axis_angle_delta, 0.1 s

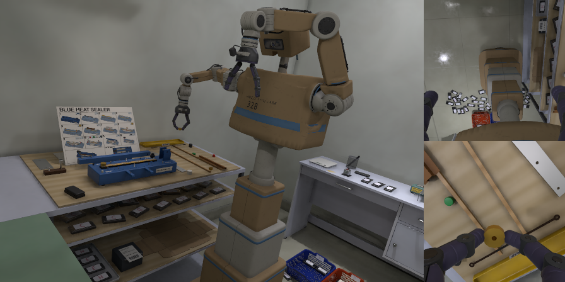R 27 -651 179, -1 -2 -100, 81 -58 0, 19, tips 0 -18 145, 0 17 145. L 342 59 523, 0 0 -100, 0 -100 0, 126, tips 0 75 146, 0 -74 147. Base. Camera 1171 761 600, -69 -68 -25, -72 68 15

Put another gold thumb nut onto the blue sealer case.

right position: 4.5 3.0 0.1; rotation: 0.04 0.00 1.00 24.7; gripper: 0.4; thumb: 0.0 1.2 -0.4; index: 0.0 -1.7 -0.7
left position: 0.0 0.0 0.0
base: 0.0 0.0 0.0
